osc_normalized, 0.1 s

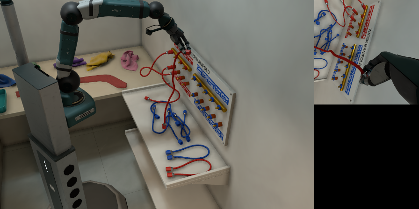R 484 -370 1337, -6 -68 -73, 93 23 -29, 14, tips 12 32 126, 22 59 127, 4 62 129. Base. Camera -600 -1247 2046, 58 56 -59, 70 -72 0

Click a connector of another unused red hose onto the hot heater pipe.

[-0.018, 0.001, 0.169, 0.009, 0.001, -0.014, 0.99, 0.000, 0.000, 0.000, 0.000, 0.000, 0.000, 0.000, 0.000, 0.000, 0.000, 0.000, 0.000]
